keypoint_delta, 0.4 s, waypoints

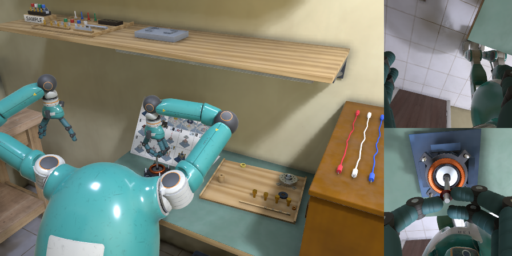R -154 798 1282, 2 100 0, 87 -1 -49, 6, tips 0 -14 130, 12 11 131, -12 6 129. L -565 720 1312, 0 100 0, 98 0 -22, 126, tips 0 75 145, 12 -74 147, -12 -74 147. Camera 1815, 0 46 89, 100 0 0

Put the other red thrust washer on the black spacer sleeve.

R500537500505501497495501503t500503498i500495498m500501500 L500500500
